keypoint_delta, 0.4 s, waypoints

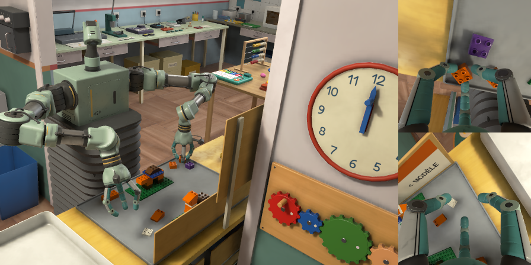R -183 789 1011, 33 88 -35, -90 40 17, 59, tips 0 -37 147, 33 19 147, -33 19 147. L -7 896 1556, 0 100 0, 8 0 -100, 32, tips 0 23 145, 22 -11 146, -22 -11 146. Base. Camera 1723, 4 44 90, 100 -8 0

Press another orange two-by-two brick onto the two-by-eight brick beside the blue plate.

R500500500496502501504498500t500500500i500500500m500500501 L500500500498500521502500479t500485493i478511488m523512488 B500500500
